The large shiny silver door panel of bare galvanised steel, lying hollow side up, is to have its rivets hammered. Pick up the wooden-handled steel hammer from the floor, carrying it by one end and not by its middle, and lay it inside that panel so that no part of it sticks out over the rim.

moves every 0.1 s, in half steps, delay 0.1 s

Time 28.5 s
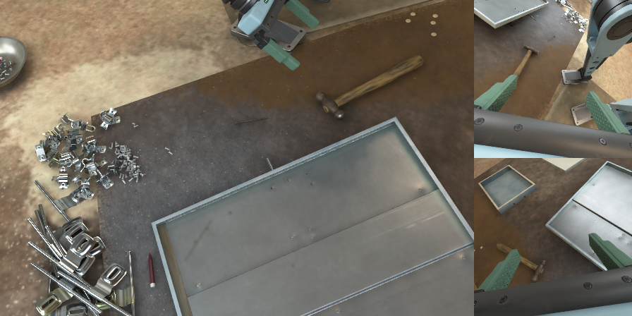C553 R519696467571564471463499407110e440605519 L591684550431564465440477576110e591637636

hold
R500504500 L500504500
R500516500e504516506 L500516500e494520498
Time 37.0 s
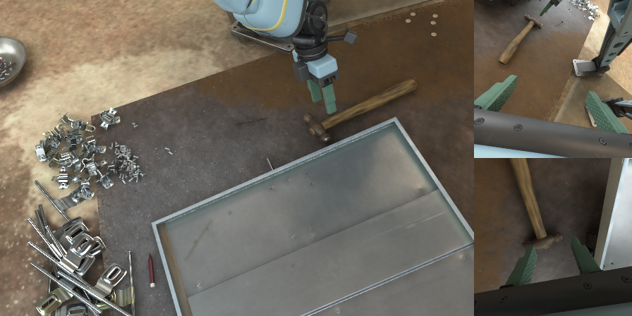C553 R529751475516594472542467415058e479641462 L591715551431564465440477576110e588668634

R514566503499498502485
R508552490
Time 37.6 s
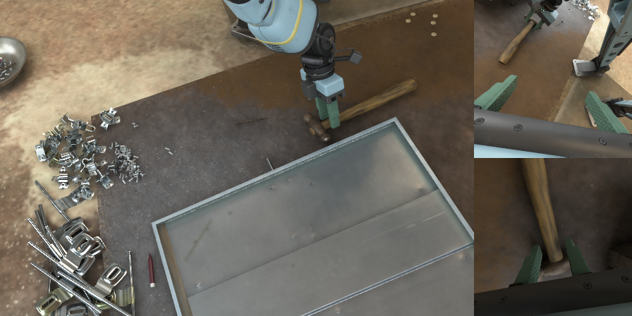C553 R532768476515595471543467416038e487652471 L591715551431564465440477576110e588668634

R499508496
R498508495500500500462
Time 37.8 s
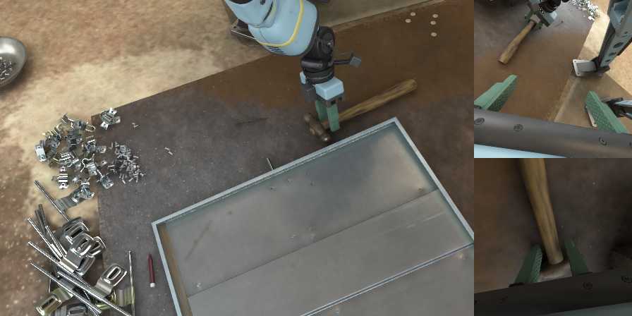C553 R532769476515595471543468416037e487653471 L591715551431564465440477576110e588668634

hold
R502504494
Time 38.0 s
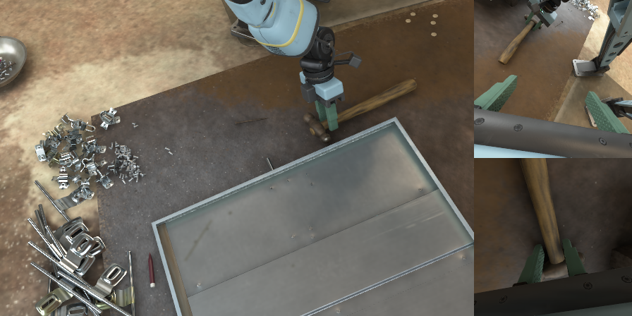C553 R532769476514595472544469416024e487653471 L591715551431564465440477576110e588668634

hold
R501502498498500499500
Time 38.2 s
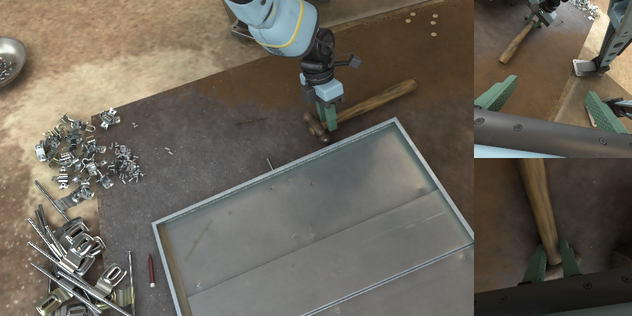C553 R532769476515595472543468416022e488653471 L591715551431564465440477576110e588668634

hold
hold
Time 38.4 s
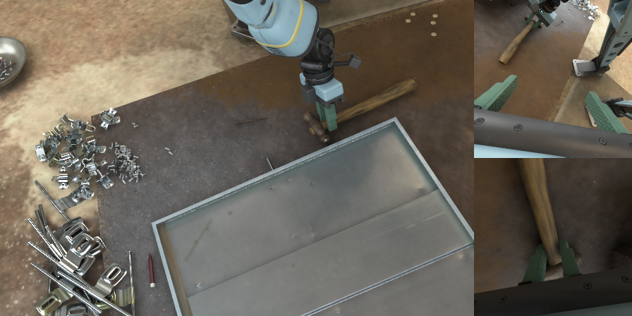C553 R532769476515595472543468416022e487653471 L591715551431564465440477576110e588668634

R499478497
R498452495
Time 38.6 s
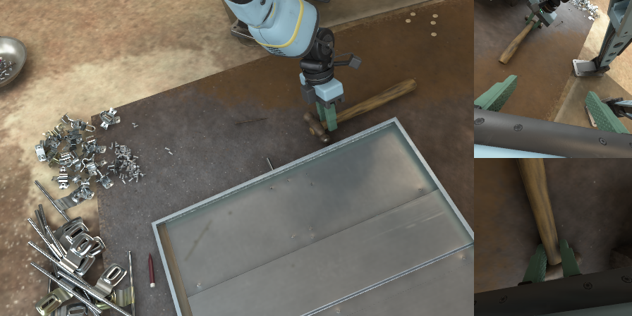C553 R532769476515595471543468416022e487653471 L591715551431564465440477576110e588668634

R492426487501502498500
R484408478501504496500
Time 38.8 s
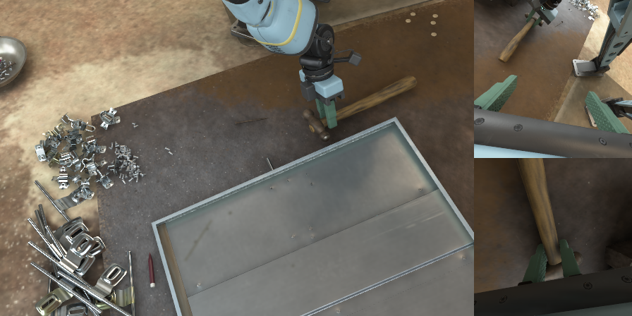C553 R531765475515595471543468416022e485650468 L591715551431564465440477576110e588668634

R477408462502506494500
R473418450502506494500
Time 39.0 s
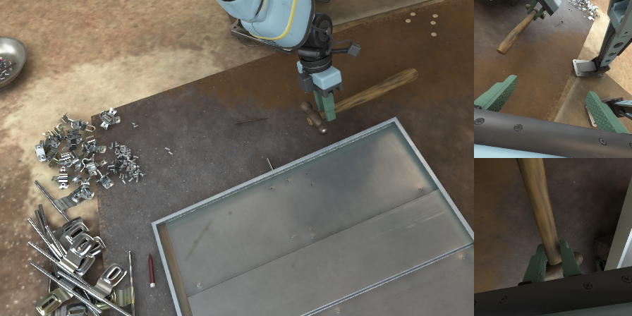C553 R530758474515595471542467415022e481643462 L591715551431564465440477576110e588668634

R465432435501504496500
R459446429501504496500
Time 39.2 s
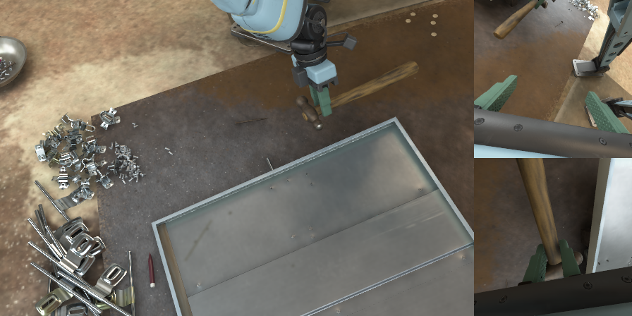C553 R528748469517594472539467414022e477635456 L591715551431564465440477576110e588668634

R455458421501504496500
R452470418501506496500
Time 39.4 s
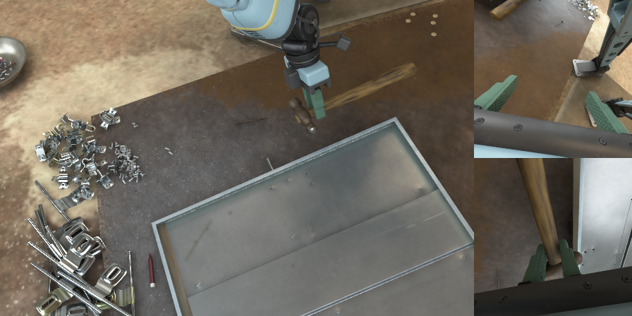C553 R523740460518594472537467413022e475626451 L591715551431564465440477576110e588668634

R450482413501506496500
R450490413501504496500
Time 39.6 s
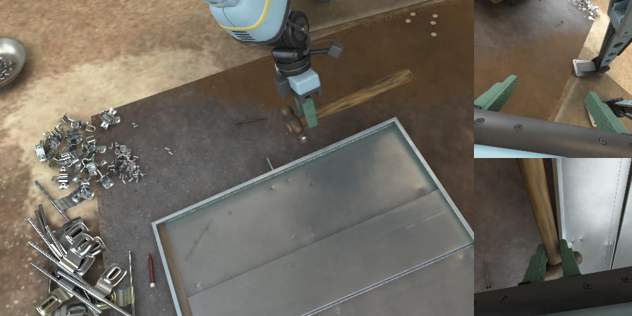C553 R518737451519594473535467412022e474618448 L591715551431564465440477576110e588668634

R450498413501504496500
R447506414501506496500
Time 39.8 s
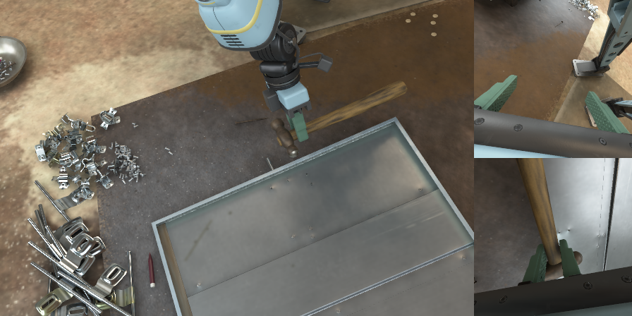C553 R512736441520594473533468411022e473613446 L591715551431564465440477576110e588668634

R451516414501506496500
R453522416499504496500
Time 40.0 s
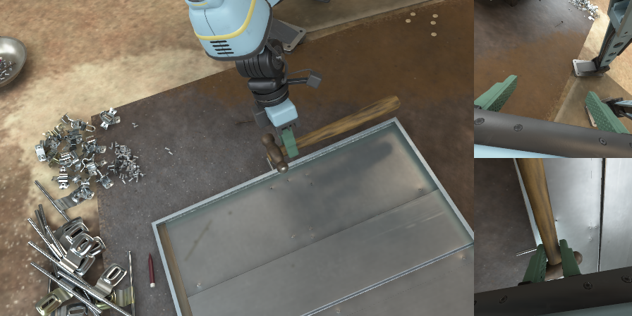C553 R507737432521594473531468410022e473612445 L591715551431564465440477576110e588668634

R454530419499504496500
R456536426501504496500
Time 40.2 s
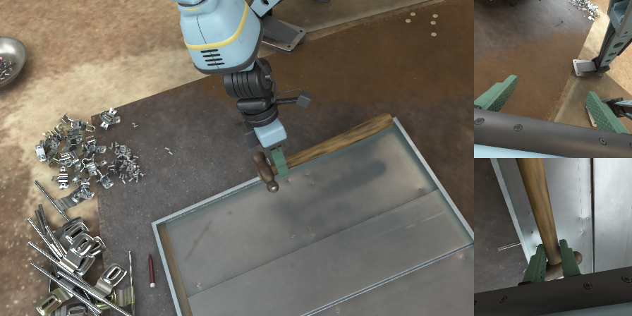C553 R502739423522594473529468410022e472614447 L591715551431564465440477576110e588668634

R465534442501504496500
R473528461501504498500
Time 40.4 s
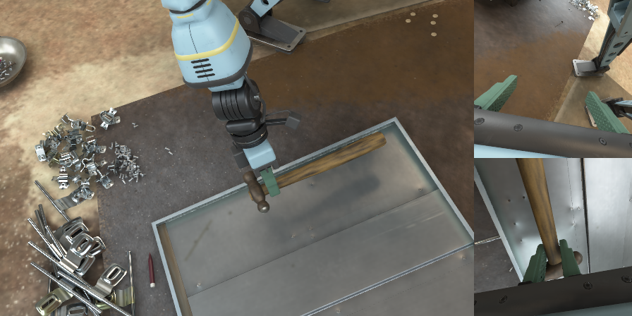C553 R498742416523594474527468409022e470620451 L591715551431564465440477576110e588668634

R486514480
hold
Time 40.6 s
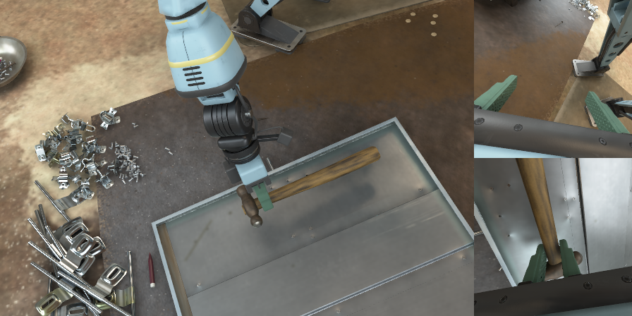C553 R494746411524594474526468409022e470626455 L591715551431564465440477576110e588668634

R501498498498500499500
R502498501
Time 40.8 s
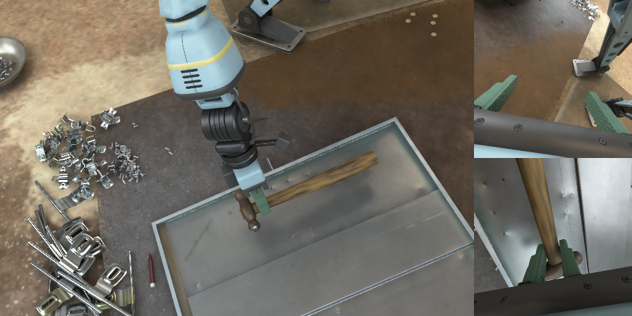C553 R493748409524594474525468409022e470627455 L591715551431564465440477576110e588668634

hold
R502500501
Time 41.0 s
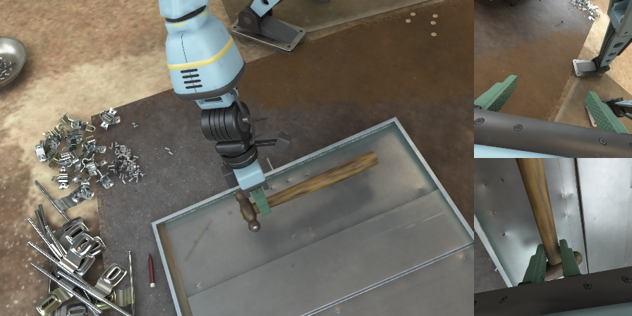C553 R493748409524593474525468409022e470627456 L591715551431564465440477576110e588668634

R504518499
R509538499
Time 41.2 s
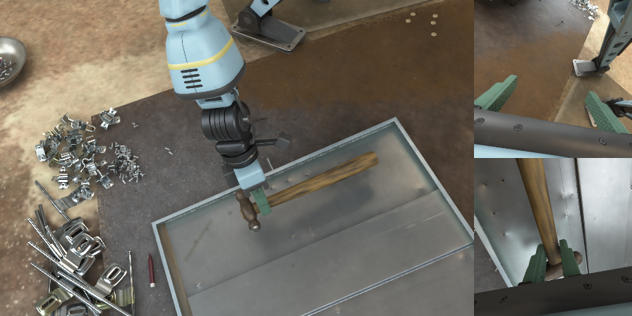C553 R493748409524593473525468409022e470627456 L591715551431564465440477576110e588668634

R511542498
R509536499
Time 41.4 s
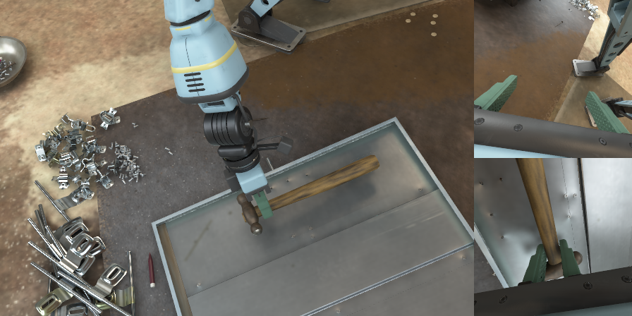C553 R494752409524593474525468409022e473633458 L591715551431564465440477576110e588668634

R506526500
R504522501500500500513
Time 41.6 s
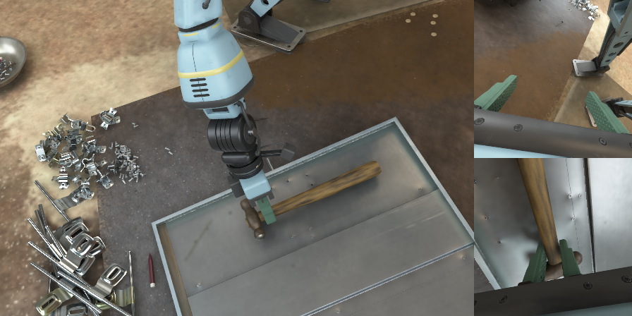C553 R495757409524593474525468409022e476638460 L591715551431564465440477576110e588668634

R503512499
R501506503
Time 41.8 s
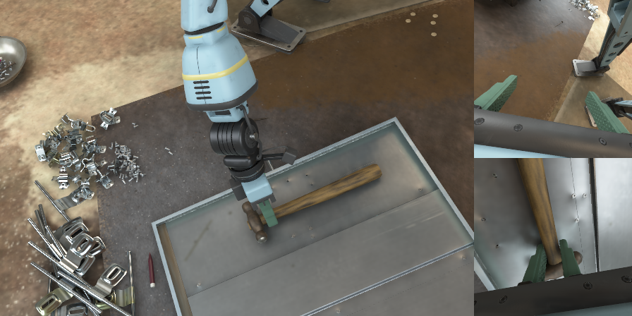C553 R496759408524593473525468409028e478641462 L591715551431564465440477576110e588668634

hold
hold
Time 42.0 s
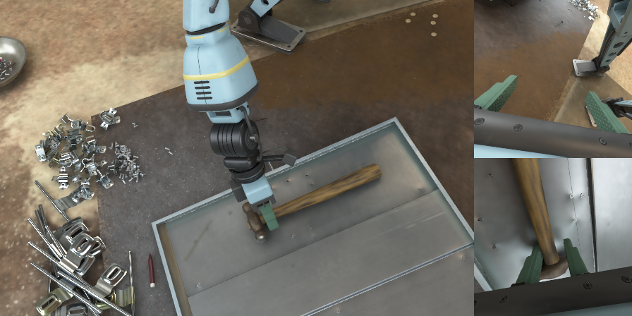C553 R496759408524593473525467409034e479641462 L591715551431564465440477576110e588668634

hold
R500486513501500498515
R499460521501500498530
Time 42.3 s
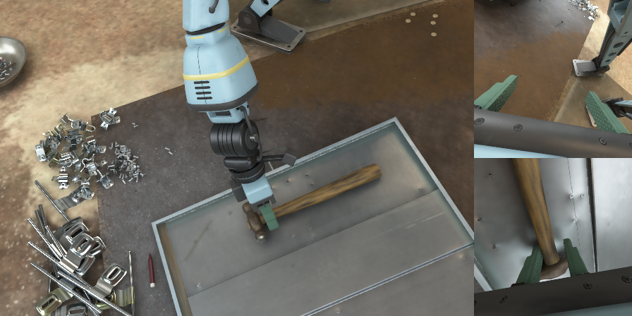C553 R496759408524593473525467409034e479641462 L591715551431564465440477576110e588668634

R492428518
R485412520502500501523
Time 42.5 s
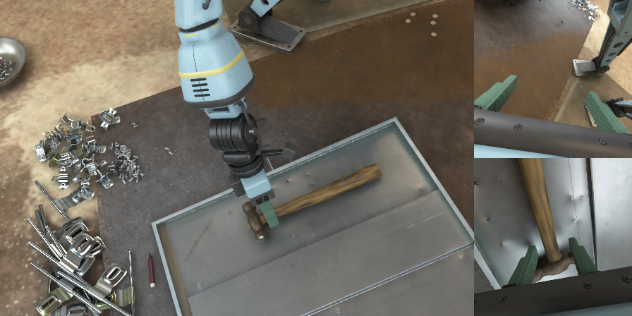C553 R496755410525593473525467409057e474635459 L591715551431564465440477576110e588668634

R486414516
R487426513
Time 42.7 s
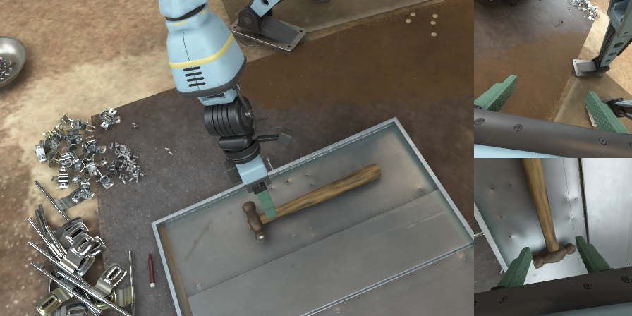C553 R494745412524593473525468409078e469623454 L591715551431564465440477576110e588668634

R488434511500500500509
R490442509
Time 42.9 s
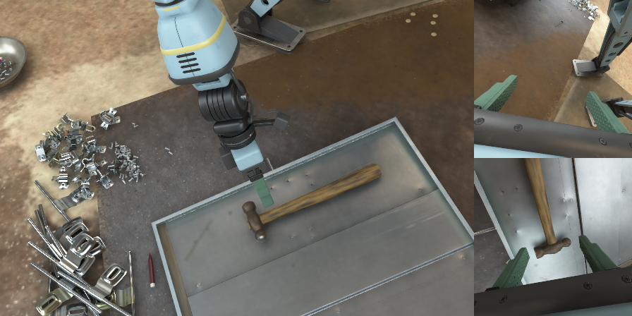C553 R493737414524593474525468409080e466614451 L591715551431564465440477576110e588668634

R492452506
R492458506e494454492
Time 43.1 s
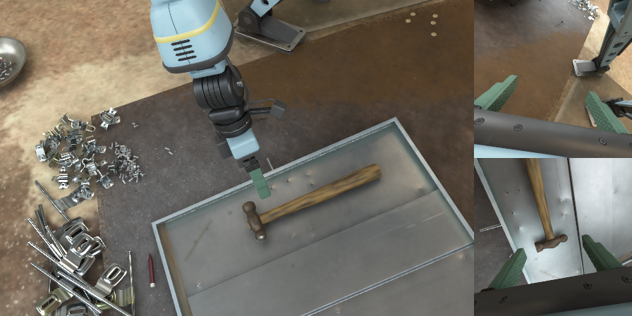C553 R492730415524593474525468409089e464606450 L591715551431564465440477576110e588668634

R495472502e501466492
hold
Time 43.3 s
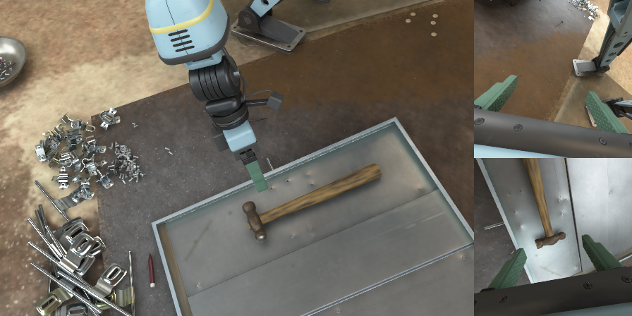C553 R492726416524593474525468409089e464601449 L591715551431564465440477576110e588668634

hold
hold
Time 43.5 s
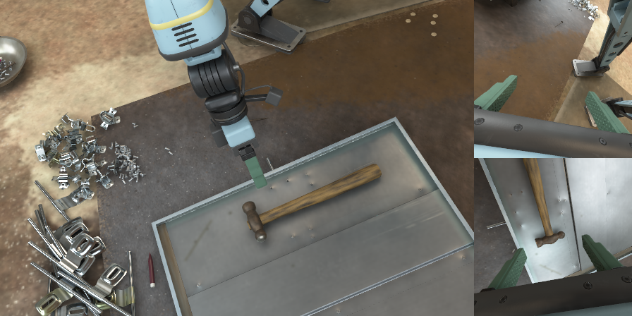C553 R492725416524593474525468409089e464600448 L591715551431564465440477576110e588668634

hold
hold
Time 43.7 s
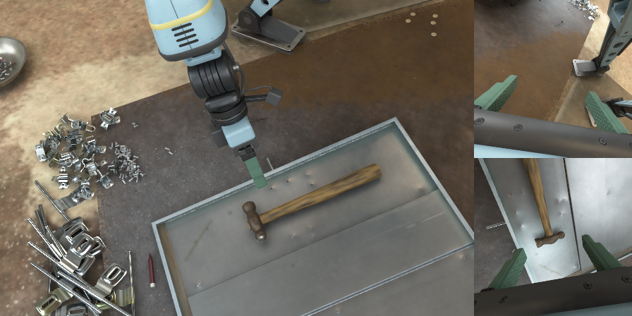C553 R491725416524593474525468409089e464600448 L591715551431564465440477576110e588668634

hold
hold
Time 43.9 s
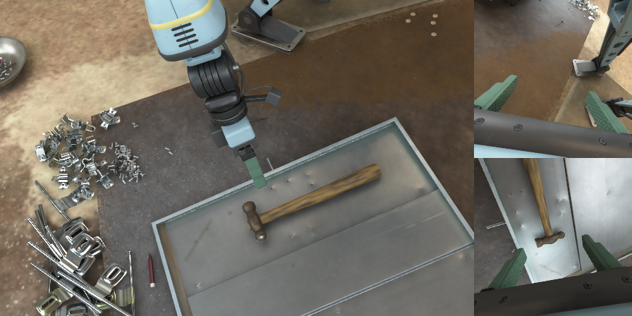C553 R491725416524593474525468409089e464600448 L591715551431564465440477576110e588668634

hold
hold
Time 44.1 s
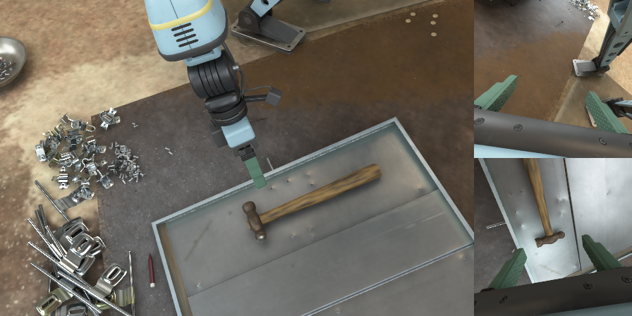C553 R491725416524593474525468409089e464600448 L591715551431564465440477576110e588668634

hold
hold
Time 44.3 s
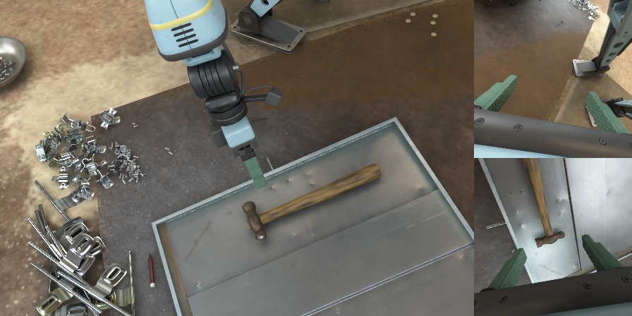C553 R491725416524593474525468409089e464600448 L591715551431564465440477576110e588668634

done
